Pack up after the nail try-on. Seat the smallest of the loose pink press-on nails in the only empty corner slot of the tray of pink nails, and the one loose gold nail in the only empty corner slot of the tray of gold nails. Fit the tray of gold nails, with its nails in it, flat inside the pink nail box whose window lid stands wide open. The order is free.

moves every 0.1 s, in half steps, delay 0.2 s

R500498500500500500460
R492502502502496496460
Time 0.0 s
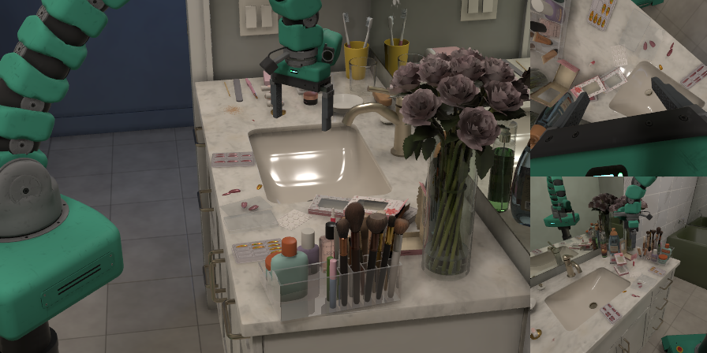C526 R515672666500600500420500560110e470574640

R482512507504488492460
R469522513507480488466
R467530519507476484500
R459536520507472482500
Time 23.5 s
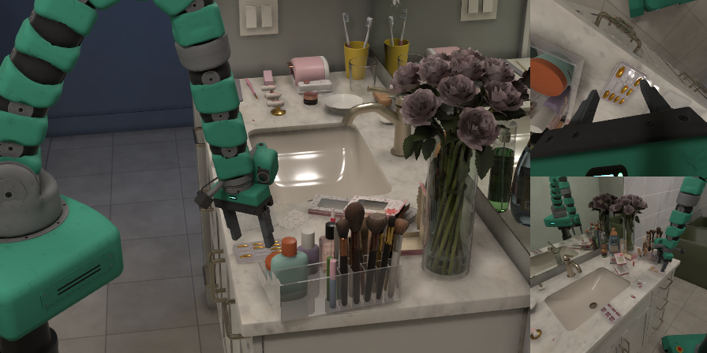C526 R490718627518598504422512561073e467593622

R508496504510538494500
R510498506512538493500
R508498506512538493500
R508498508512538495500e503506482
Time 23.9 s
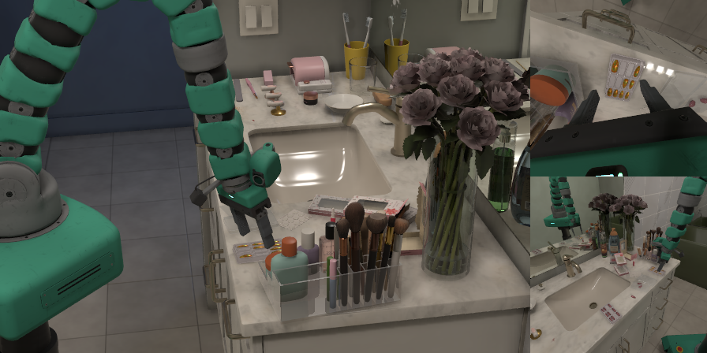C526 R492718629524597505443510581073e467594622

R510496508512536495500e505506478
R508498504512534495500e505508476
R508498504510528494500e505510480
R508498504508520496500e505510484
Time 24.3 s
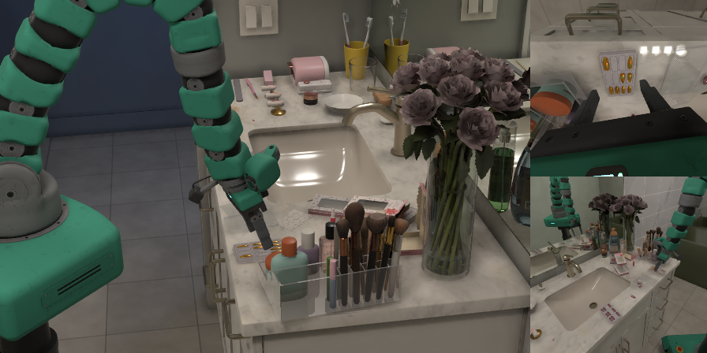C526 R493718630530595506467504594073e467595619

R502496502506510498500e500504490
hold
hold
hold
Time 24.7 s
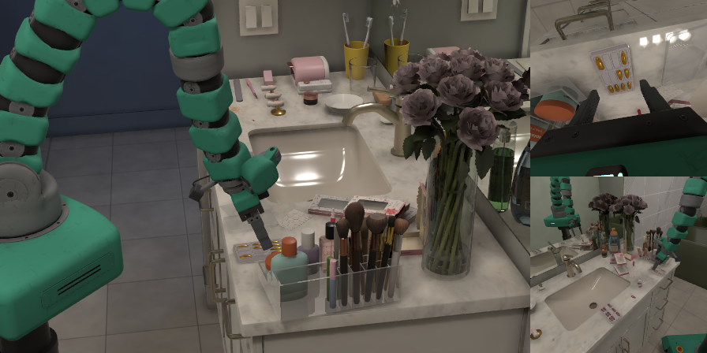C526 R494718631533594507479500598073e467596616

R500514500
R500528500500498498500
R500532500
R498522500
R498512500
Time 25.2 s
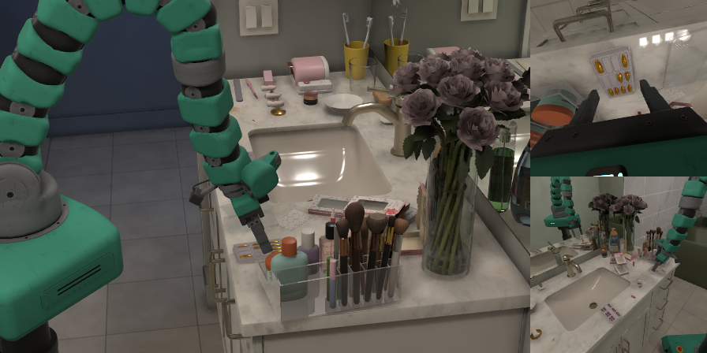C526 R495721631533594508479500598073e469599614

hold
hold
hold
R498498500500500500497
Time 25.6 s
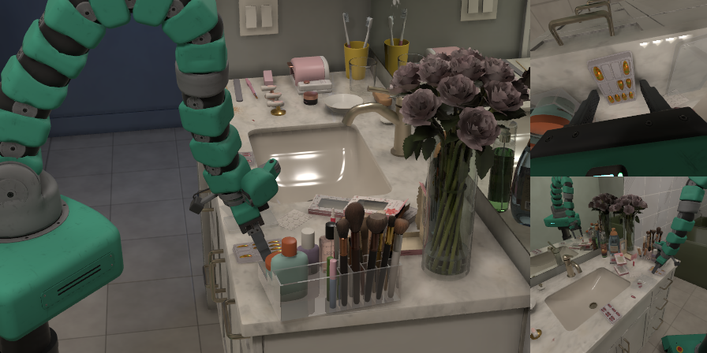C526 R495724631534594508478500598073e471603613

hold
hold
R500496498500500500497
hold
R500498500500500500497
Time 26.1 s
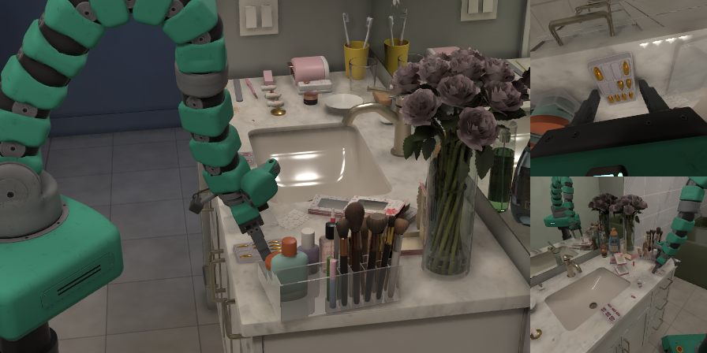C526 R494724631534594508478500598066e471603613

hold
R500498500500500500497
hold
R500498498500500500497
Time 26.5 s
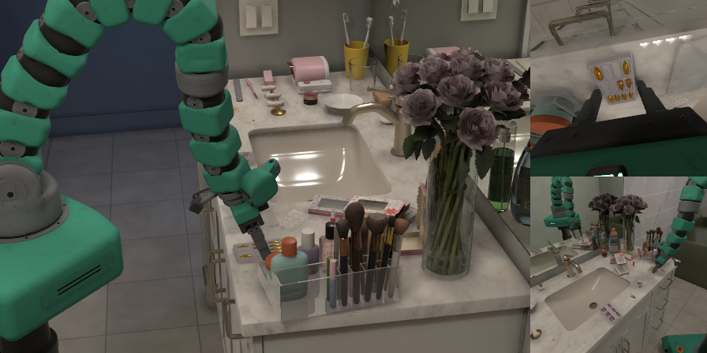C526 R494724631534594508478500598060e471603614

hold
R500498500500500500497
hold
hold
hold
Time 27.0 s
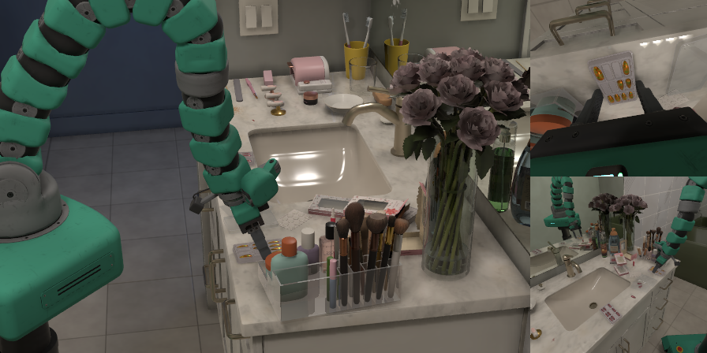C526 R495724631534594508478500598059e471603613

hold
R502472500
R508442500500502500500
R514416501500506500500
R528408499500508500500
R554422500500508502500
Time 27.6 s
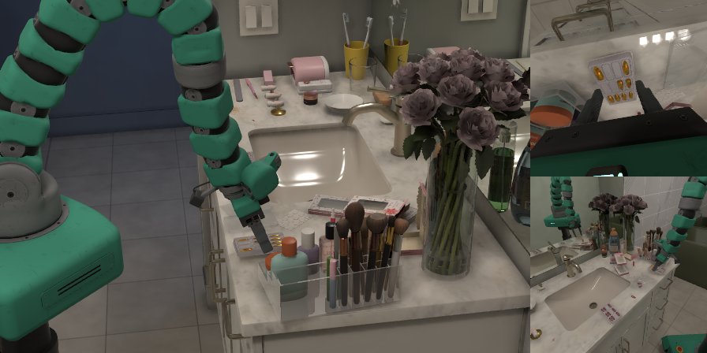C526 R495719631534594508479500598059e468597615

R582448502500508502500
R600476504500508500500
R604490505500510498500
R608500503500510496500
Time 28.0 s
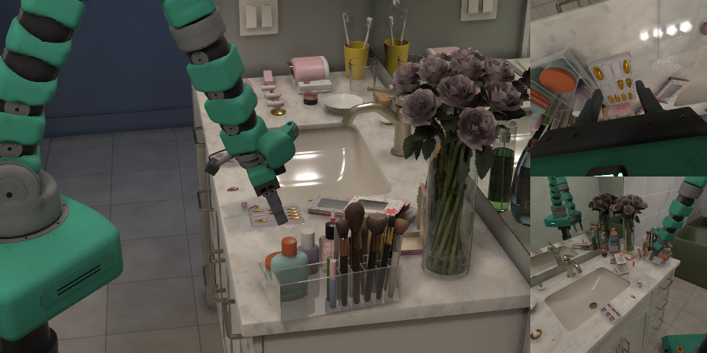C526 R506704631533594505485500599059e463585625

R610502503502508496500
R610504499502508496500
R610506499502508496500
R606510501502508496500
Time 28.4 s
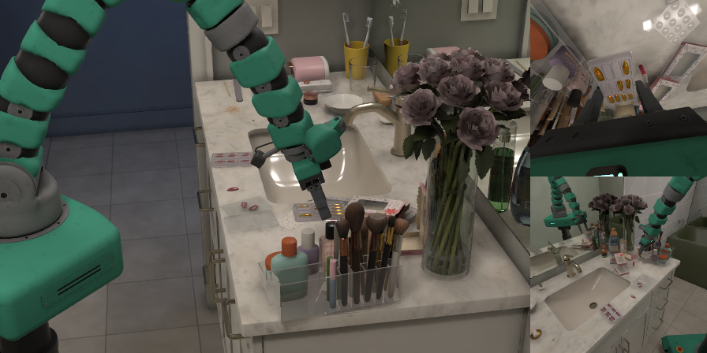C526 R528704632532595502491501600059e472591633

R596518500502508496500
R580516499
R558516499
R534508497504502496500
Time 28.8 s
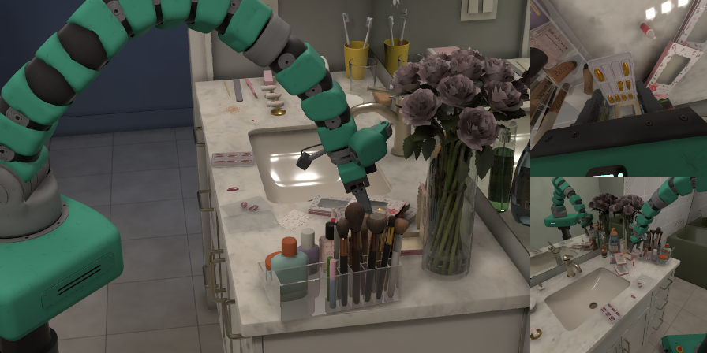C526 R549707633532595499497502600059e483603633

R514502499
hold
hold
hold
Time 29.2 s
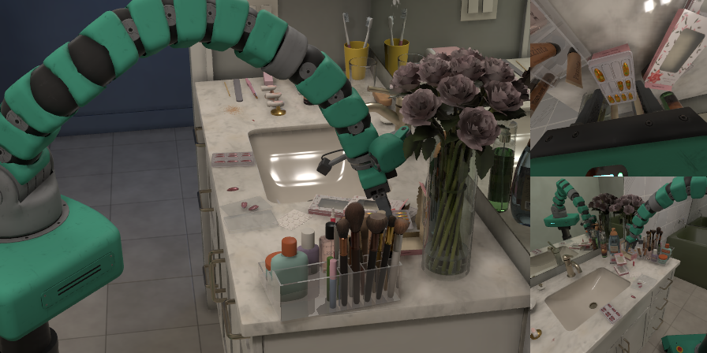C526 R557709633534594500498500600059e488608628

hold
R522504503500496500500
R540512506500492500500
R534532503502492500500
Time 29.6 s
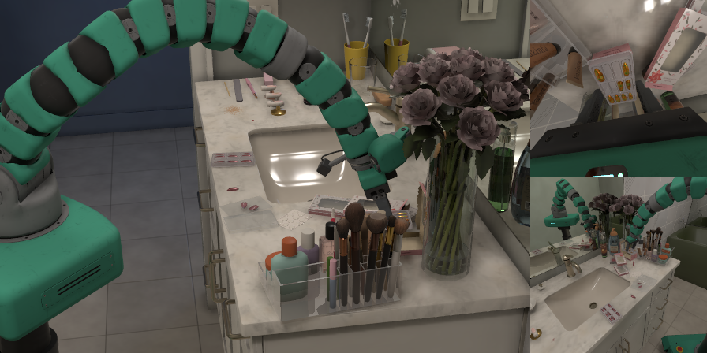C526 R557710633534594500498500600059e488608628

R514544501
R504544500502498498500
R500530500500498498500
R498522500
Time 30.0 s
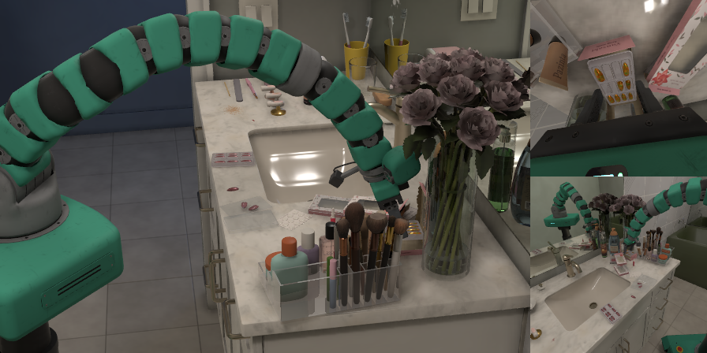C526 R563717633533594502494500600059e494616624

R498520498
hold
R500502500
R500498500
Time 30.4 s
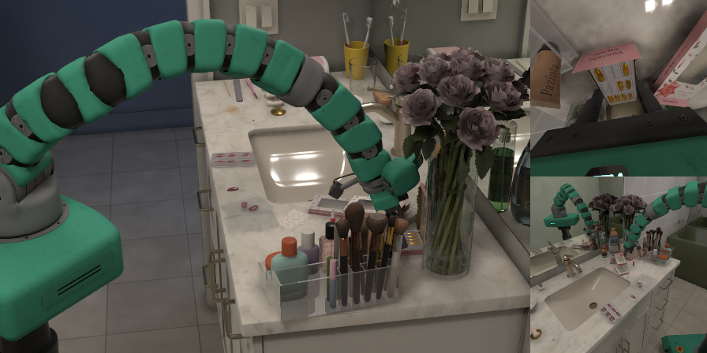C526 R563722633534594502493500600059e495620624

hold
hold
R500498500500500500510
R500498500500500500507
hold
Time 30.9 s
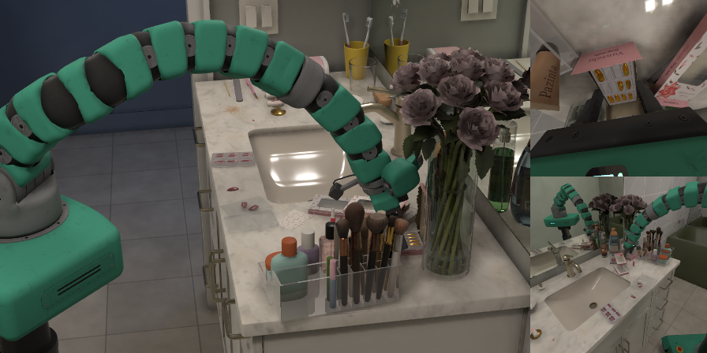C526 R563722633534594502493500600059e495620623

hold
hold
hold
R494472498
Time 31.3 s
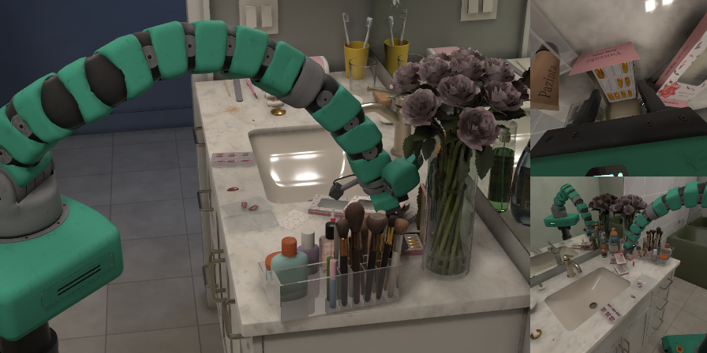C526 R563723634534594502493500600066e495620624

R486446497
R472424497
R458418496
R438420497
R422432495
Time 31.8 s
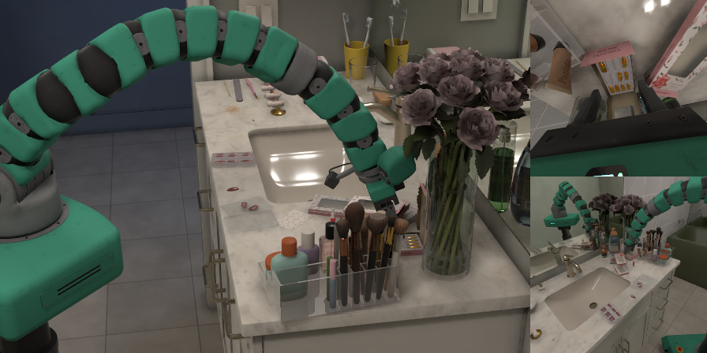C526 R560714633534594503493500600066e491612626

R414446494
R414454494
R430460495
R448470496
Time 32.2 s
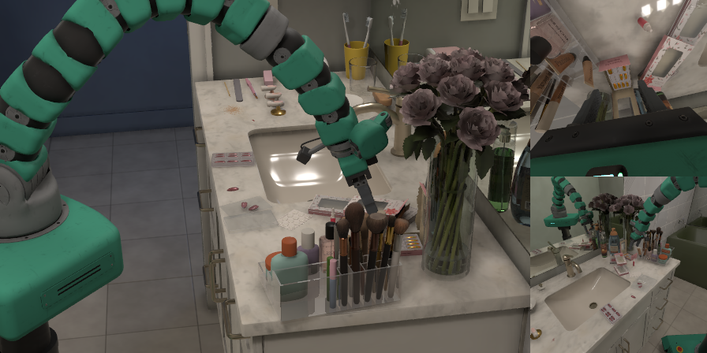C526 R545700632535594503493499600066e479596632

R472482497
hold
hold
hold
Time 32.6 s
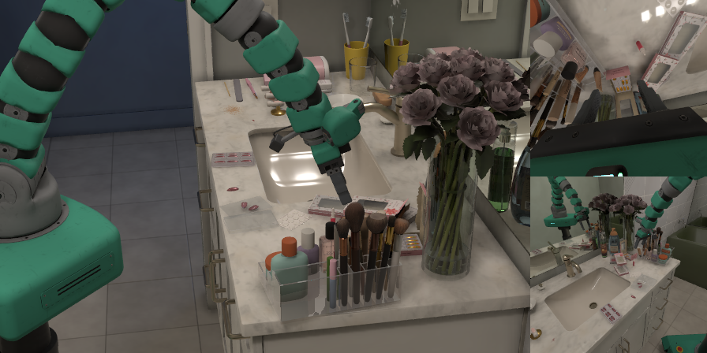C526 R534694632535594503493500600066e471587633

hold
hold
hold
hold
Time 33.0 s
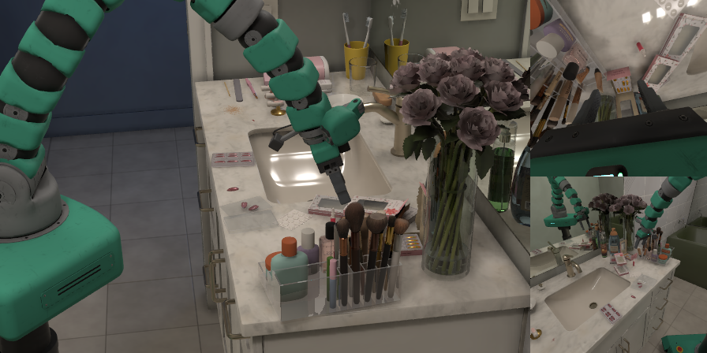C526 R534695632534594502493500600066e470588634

hold
hold
hold
hold
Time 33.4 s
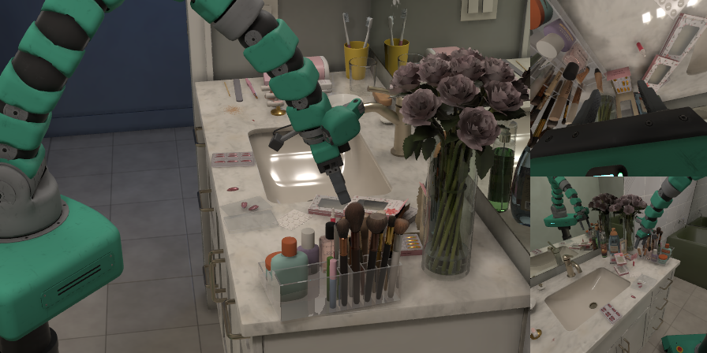C526 R534695632534594502493500600066e470588634

hold
hold
hold
hold
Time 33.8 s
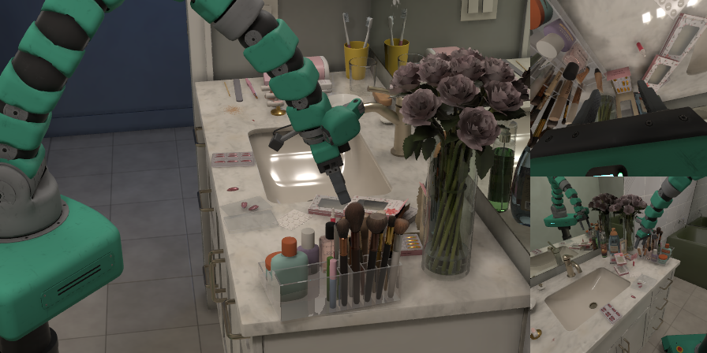C526 R534695632534594502493500600066e470588634

done
